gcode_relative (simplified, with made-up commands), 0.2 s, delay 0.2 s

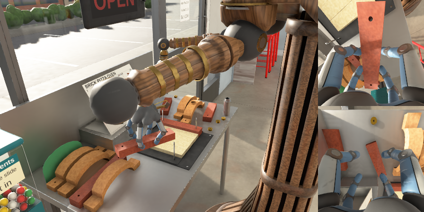R 744 -409 157, 0 0 -100, -71 71 0, 93, tips 0 -57 179, 56 -1 178, -1 56 178, -57 0 179. L 458 272 178, 6 -3 -100, -97 -25 -5, 74, tips 0 48 178, 45 -2 177, 2 -45 177, -46 3 178. Base. Camera -87 1032 787, 47 -77 -43, -86 -51 -4

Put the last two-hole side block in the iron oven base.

T1 G91 G1 X0.2 Y-0.4 Z-0.3 A0.0 B0.0 C0.0 S93.5
T2 G91 G1 X4.0 Y-14.8 Z1.1 A-0.3 B0.3 C-8.1 S59.0
T2 M100 (index) 0.0 1.1 0.0
T2 M100 (middle) -1.0 0.0 0.0
T2 M100 (ring) 0.0 -1.1 0.0
